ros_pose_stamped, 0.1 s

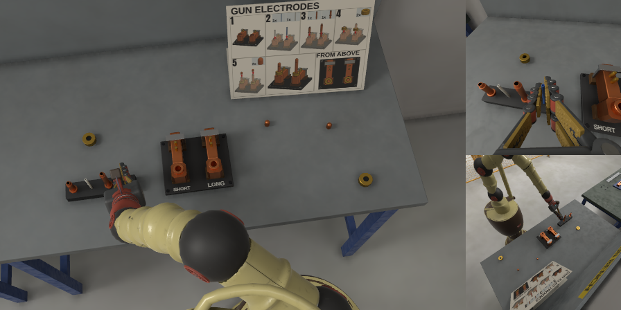R 623 230 113, 75 -8 -66, -11 -99 0, 4. Camera 38 174 1428, 35 -17 -92, -44 -90 0
pose: {position: {x: 0.6231, y: 0.2304, z: 0.1127}, orientation: {x: 0.910, y: -0.048, z: 0.411, w: 0.023}}
gripper: {position: 0.0041}

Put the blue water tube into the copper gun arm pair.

pose: {position: {x: 0.6231, y: 0.2311, z: 0.1337}, orientation: {x: 0.910, y: -0.048, z: 0.411, w: 0.022}}
gripper: {position: 0.0002}
